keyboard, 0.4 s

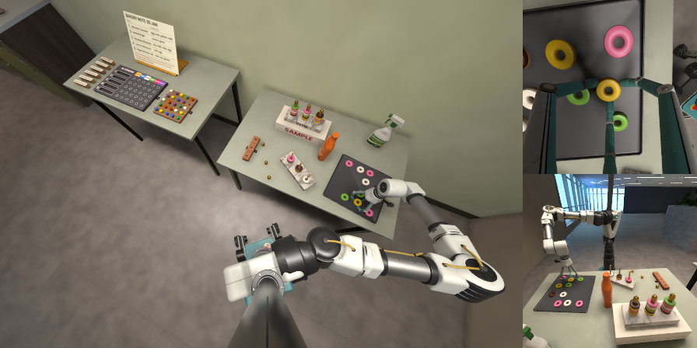R 563 1022 222, 0 100 0, -93 0 -37, 42, tips 0 -29 199, 23 13 200, -23 13 200. Base. Camera 1040, -1 93 37, 100 1 0

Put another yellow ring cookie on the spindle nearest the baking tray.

> a36 r49 w17 q2 x17 thumb 0 8 -2 index -8 -4 -2 middle 5 -3 -2
